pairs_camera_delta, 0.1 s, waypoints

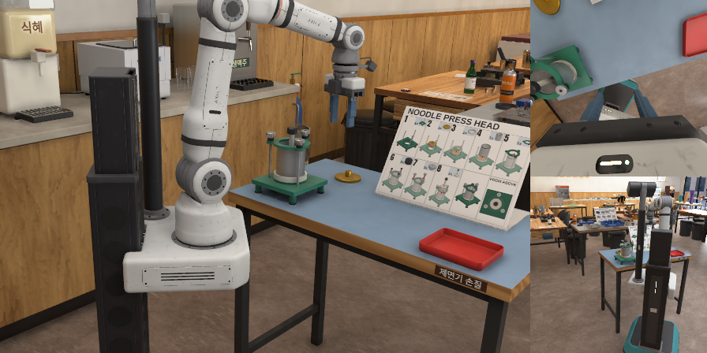R 210 -154 1653, -3 95 31, 58 27 -77, 56. Base. Camera 656, 3 -95 -32

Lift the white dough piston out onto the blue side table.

position x=-40 y=-26 z=+76 rotation rx=+0.6 ry=-2.2 rz=-0.7 | base forward=+0 left=+0 turn_left=+0.0
